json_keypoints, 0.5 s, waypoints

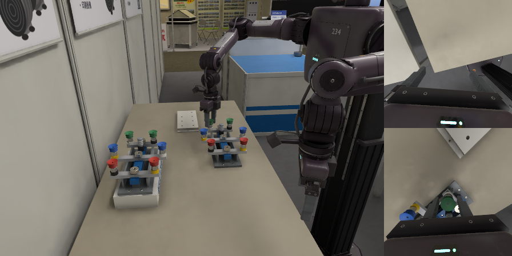R 462 -280 94, 0 0 -100, -75 -66 0, 45. L 436 382 190, 0 0 -100, -52 -86 0, 110. Base. Camera 798 792 609, -20 -88 -44, -97 23 -2
{"right": {"points": [462.1, -280.4, 214.2, 485.9, -258.9, 94.1, 437.3, -301.9, 94.2]}, "left": {"points": [436.0, 382.5, 310.5, 402.3, 326.8, 190.5, 469.6, 438.0, 190.4]}, "base": [0.0, 0.0, 0.000]}

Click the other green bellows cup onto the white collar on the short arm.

{"right": {"points": [457.1, -304.0, 276.7, 480.8, -282.6, 156.6, 432.3, -325.5, 156.8]}, "left": {"points": [435.7, 382.2, 310.5, 402.1, 326.7, 190.5, 469.4, 437.9, 190.5]}}
